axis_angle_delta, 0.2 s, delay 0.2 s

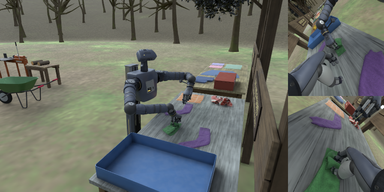R 451 -106 828, 0 2 -100, 6 100 2, 11, tips 15 33 123, 24 59 125, 6 59 125, -10 41 60, -22 40 55. L 428 133 951, 0 -1 -100, -14 99 -1, 44, tips 15 -17 124, 24 -76 125, 6 -76 125, -10 -40 66, -22 -39 60. Base. Camera 1153 -1396 1616, -59 73 -34, 79 62 -2

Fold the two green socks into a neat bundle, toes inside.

right position: 0.0 0.5 0.0; gripper: 1.2; thumb: 0.0 0.0 0.0; index: 0.0 0.0 0.1; middle: 0.0 0.1 0.1; ring: 0.0 0.0 0.3; little: 0.1 0.0 0.2
left position: 0.0 0.0 0.0; gripper: 4.4; thumb: 0.0 0.0 0.0; index: 0.0 0.0 0.0; middle: 0.0 0.0 0.0; ring: 0.0 -0.1 0.0; little: 0.0 0.0 -0.1
base: 0.0 0.0 0.0
